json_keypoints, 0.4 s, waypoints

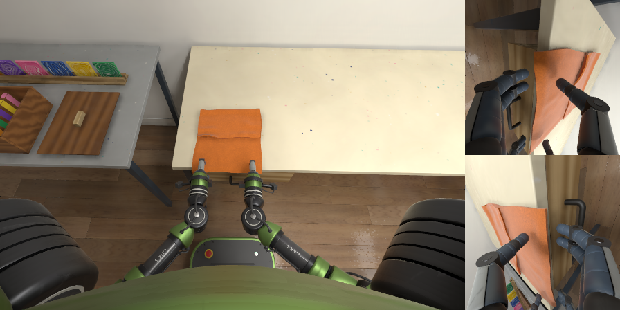R 423 -73 810, 70 -3 -71, -71 3 -70, 44, tips 0 -31 146, 12 30 147, -12 30 147. L 427 114 810, 70 1 -71, 71 1 70, 44, tips 0 31 145, 12 -30 147, -12 -30 147. Base. Head 0 63. Camera 94 0 1603, 45 0 -89, 0 -100 0
{"right": {"points": [338.4, -69.3, 895.1, 445.4, -73.5, 832.2, 399.8, -71.7, 787.2], "thumb": [0.0, -30.9, 145.6], "index": [11.5, 30.4, 146.6], "middle": [-11.5, 30.3, 146.8]}, "left": {"points": [342.7, 113.0, 895.3, 449.6, 114.1, 832.1, 404.4, 113.6, 787.5], "thumb": [0.0, 30.7, 145.2], "index": [11.5, -29.7, 146.6], "middle": [-11.5, -30.1, 146.7]}, "base": [0.0, 0.0, 0.000], "head": [0.001, 1.100]}

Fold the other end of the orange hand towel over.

{"right": {"points": [344.6, -69.2, 892.9, 451.9, -73.5, 830.5, 406.2, -71.7, 785.1], "thumb": [0.0, -31.6, 144.8], "index": [11.5, 30.5, 146.3], "middle": [-11.5, 30.0, 147.1]}, "left": {"points": [348.6, 113.2, 893.0, 456.0, 114.3, 830.7, 411.0, 113.8, 785.7], "thumb": [0.0, 30.9, 145.2], "index": [11.5, -30.0, 146.7], "middle": [-11.5, -30.5, 146.7]}, "base": [-0.2, 0.0, 0.000]}
